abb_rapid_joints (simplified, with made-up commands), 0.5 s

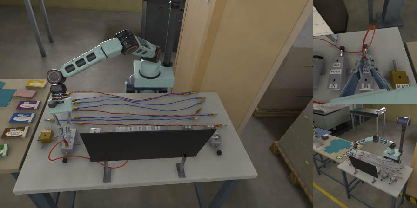R joints 26 53 -44 75 78 66 -101, 575 -435 1008, 60 9 -80, 19 -98 3, 11. Torso joints 373. Base. Camera 1202 -153 1809, -72 14 -68, 11 99 9
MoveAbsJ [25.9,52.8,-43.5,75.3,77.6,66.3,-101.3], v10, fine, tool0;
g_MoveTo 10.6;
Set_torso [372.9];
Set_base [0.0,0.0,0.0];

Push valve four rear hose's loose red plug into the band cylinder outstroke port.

MoveAbsJ [24.5,52.7,-45.8,74.5,76.2,67.7,-98.9], v20, fine, tool0;
g_MoveTo 0.1;
Set_torso [372.0];
